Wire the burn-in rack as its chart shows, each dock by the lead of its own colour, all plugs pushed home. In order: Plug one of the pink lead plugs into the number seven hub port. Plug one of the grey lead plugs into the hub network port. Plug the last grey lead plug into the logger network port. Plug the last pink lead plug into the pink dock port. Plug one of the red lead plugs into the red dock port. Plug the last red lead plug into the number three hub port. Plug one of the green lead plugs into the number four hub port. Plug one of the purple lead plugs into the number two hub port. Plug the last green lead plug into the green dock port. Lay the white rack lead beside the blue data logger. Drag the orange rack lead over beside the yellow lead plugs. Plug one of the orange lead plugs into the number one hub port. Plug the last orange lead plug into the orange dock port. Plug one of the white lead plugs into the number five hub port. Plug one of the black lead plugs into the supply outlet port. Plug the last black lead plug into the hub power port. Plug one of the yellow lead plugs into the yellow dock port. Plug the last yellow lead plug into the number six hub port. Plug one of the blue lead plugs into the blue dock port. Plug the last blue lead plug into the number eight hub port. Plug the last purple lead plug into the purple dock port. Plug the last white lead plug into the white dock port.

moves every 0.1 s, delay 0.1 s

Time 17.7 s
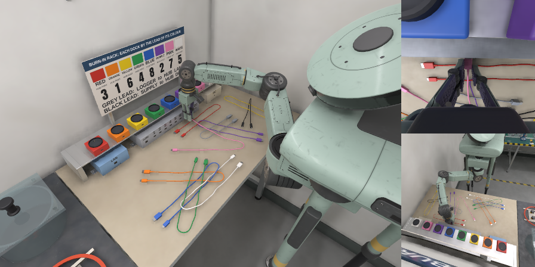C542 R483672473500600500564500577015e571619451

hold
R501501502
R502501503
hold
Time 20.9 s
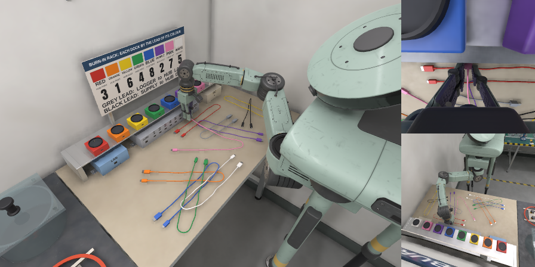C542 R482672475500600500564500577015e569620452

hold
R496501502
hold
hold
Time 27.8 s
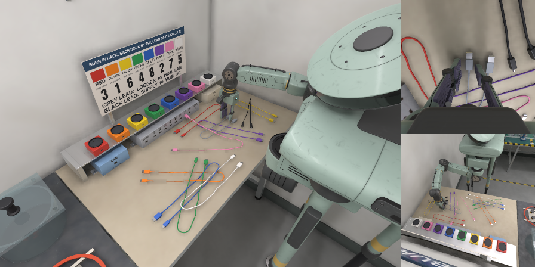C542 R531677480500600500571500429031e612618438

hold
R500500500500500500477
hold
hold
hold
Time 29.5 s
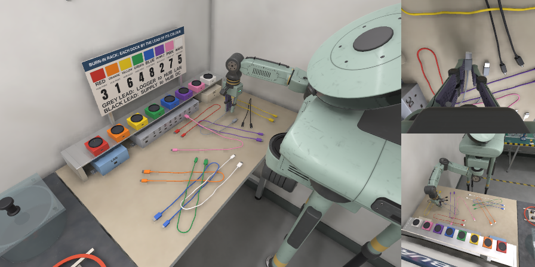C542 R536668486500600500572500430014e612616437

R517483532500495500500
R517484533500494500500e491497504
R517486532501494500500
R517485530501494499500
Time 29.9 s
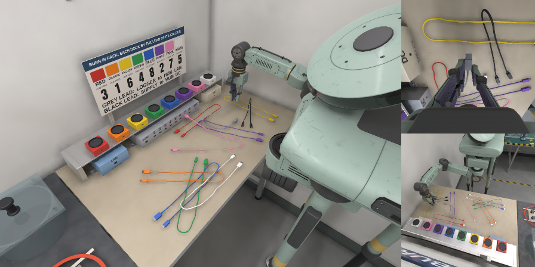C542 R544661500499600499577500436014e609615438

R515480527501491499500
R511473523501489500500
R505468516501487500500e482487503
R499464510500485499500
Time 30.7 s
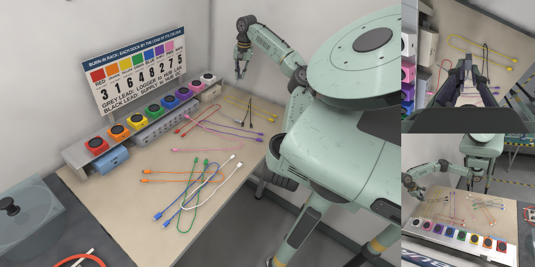C542 R548637512500600500594500465014e595608441

R498490499
R499497500500499500500e499495499
R500500500
hold
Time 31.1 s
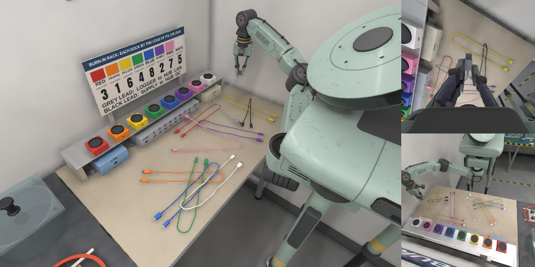C542 R547632511500600500596500473014e593605441

hold
hold
hold
hold
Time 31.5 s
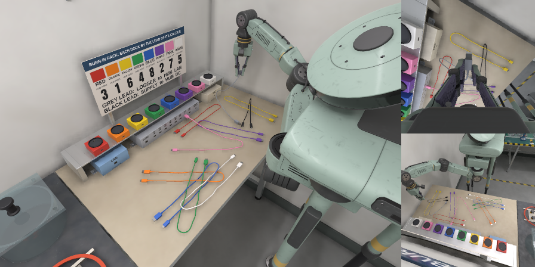C542 R547632511500600500596500473014e593605441

hold
hold
hold
hold
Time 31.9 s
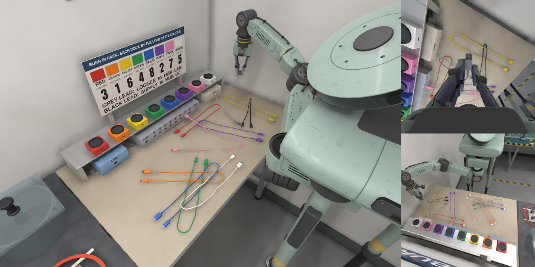C542 R547632511500600500596500473014e593605441

hold
hold
hold
R495502492500496500500
R490504484500492500500
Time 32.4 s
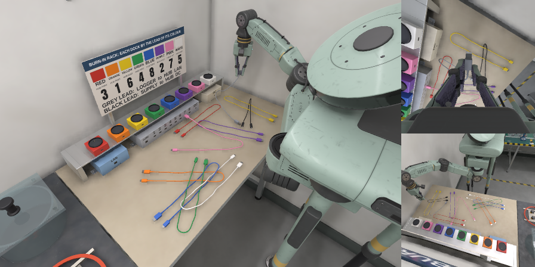C542 R547632511500600500596500473014e593605441

R484503477500489500500
R480502473499486500500e508499496
R478503470499484500500
R478504470499485500500
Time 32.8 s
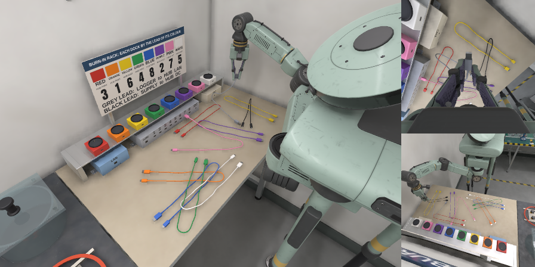C542 R541633502500600501599500488014e597605439

R478505468499485500500
R478505468499484500500e503501498
R478506467499484500500
R478506466500485500500
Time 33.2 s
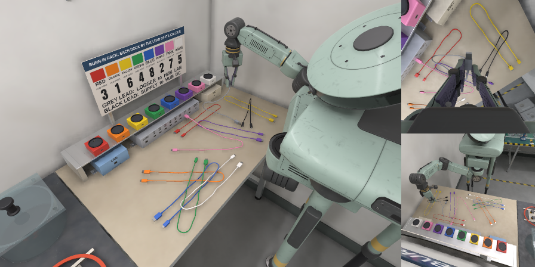C542 R532635489500600500599500511014e599606439

R477507468500486501500e500502502
R477508469499487501500
R476510469499488500500
R476511470499489500500e492502504
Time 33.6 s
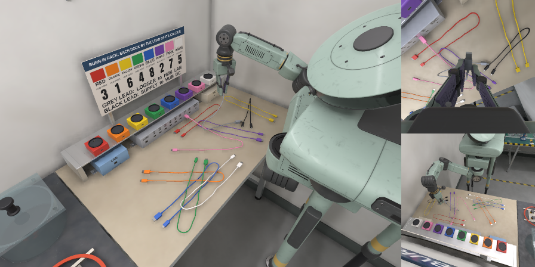C542 R522638476500600501595500531014e599607439

R476511471499490500500
R476512470500491500500
R475512472500491501500
R475513473499491501500e485502506
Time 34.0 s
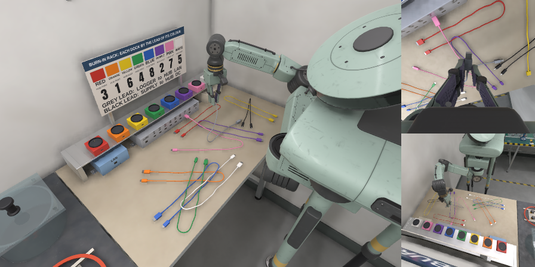C542 R513642465501600500590499544014e595608441

R475513474499491500500
R475514474500491500500
R475515474500491500500
R475514474500491500500e480502506
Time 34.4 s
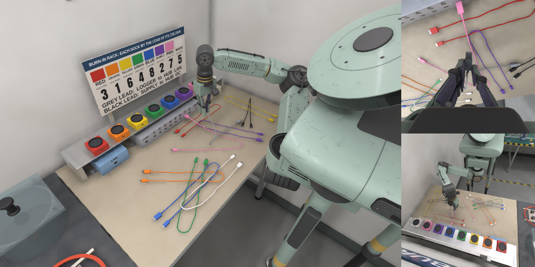C542 R501649452500600500582499557014e588609444

R475514473500491500500
R476513473500491501500
R475514474499492501500e476503505
R473514475499492500500
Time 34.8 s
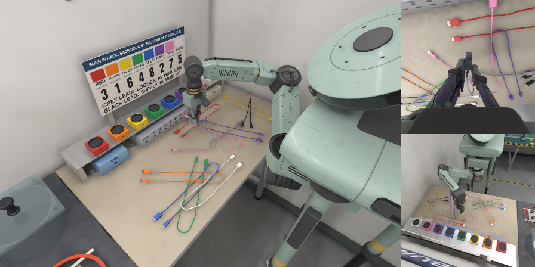C542 R490655441500600501574499567014e579610447

R472514477500493500500
R471515479500494501500
R469515481500495501500e468503501
R467514483500496501500
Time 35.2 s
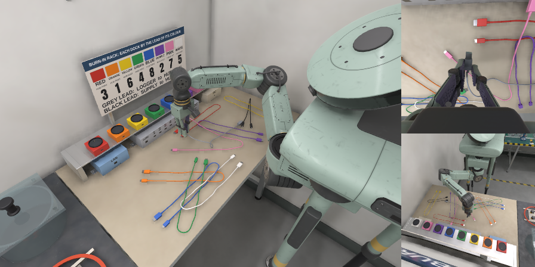C542 R478661431501600500567500575014e566612449

R466514486
R465514489500498501500
R465514489e465505495
R465513488500499500500
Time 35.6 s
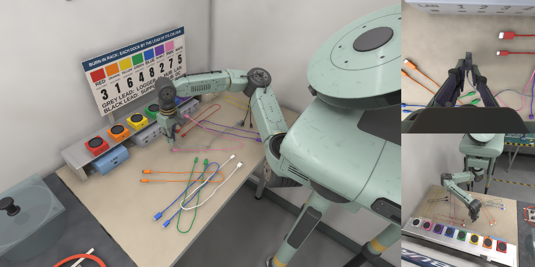C542 R464667425500600500563500577014e551614449

R464513492500499500500
R464512498500499501500
R472508504
R480503507e486502495
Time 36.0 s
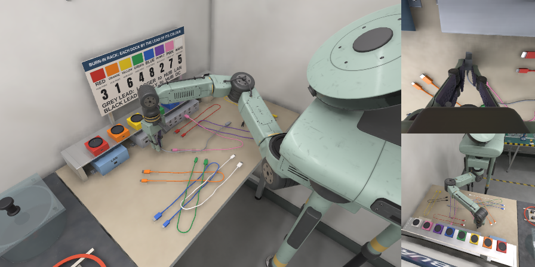C542 R449673422501600500562500578014e536617446

R490500506
hold
hold
hold
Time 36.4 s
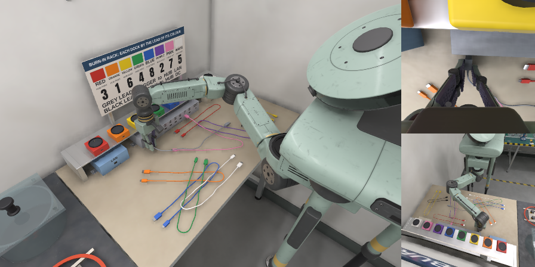C542 R444673424500600500562500578014e532617444

hold
hold
hold
hold
hold
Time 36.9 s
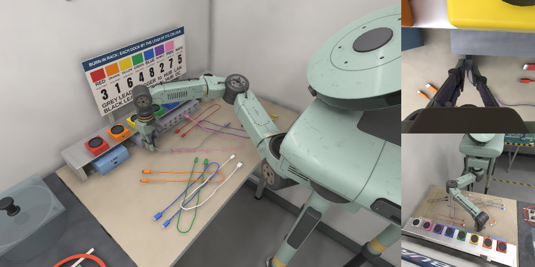C542 R444673424500600500562500578014e532617444

R500500501
R499500502
R499499503
R499498503
hold
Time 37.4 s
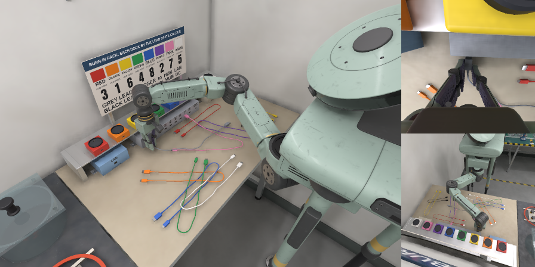C542 R443673425500600500562500578014e532618444

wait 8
R499500499
R498500500
R498500501
R499500502
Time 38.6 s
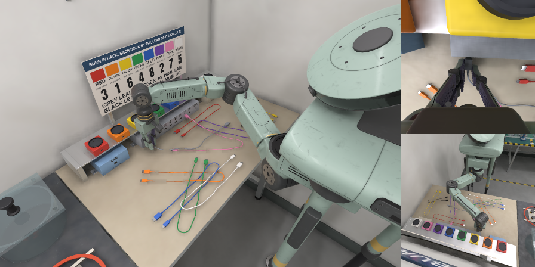C542 R443673425500600500562500578014e531618444

R499500502
R499500502
R498501502
hold
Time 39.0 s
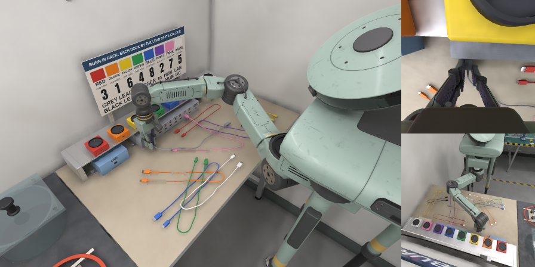C542 R443673426500600500562500578014e531618444

hold
hold
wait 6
R499501501
R497501502
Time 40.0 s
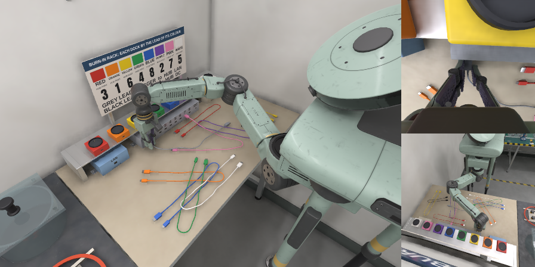C542 R442673426500600500562500578014e531618444

R496501503
R496501503
R496501504
R495501504
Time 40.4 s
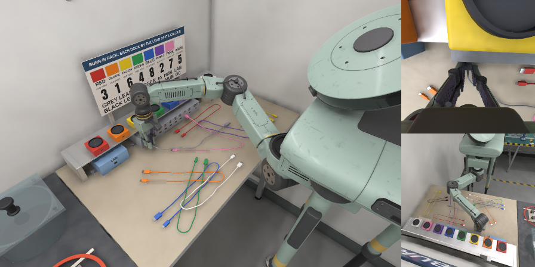C542 R442673427500600500562500578014e530618444

R495501505
R496501505
R496501505
R495501505
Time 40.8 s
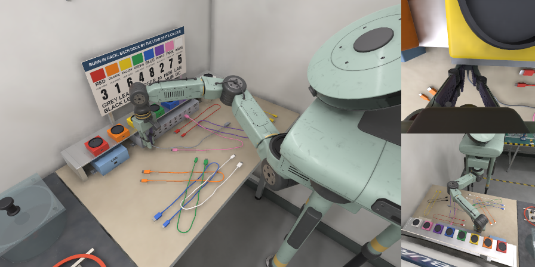C542 R441673427501600499562500579014e529619444

R495501505
hold
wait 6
R497501504
R499500502
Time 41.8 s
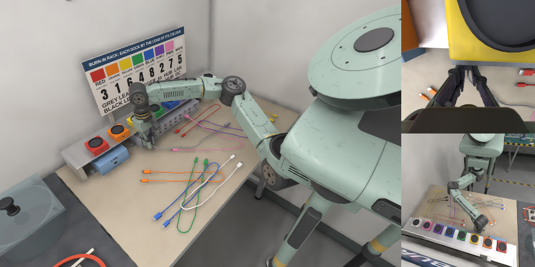C542 R441673427501600499562500579014e528619443

R501500501
R503501499
hold
hold
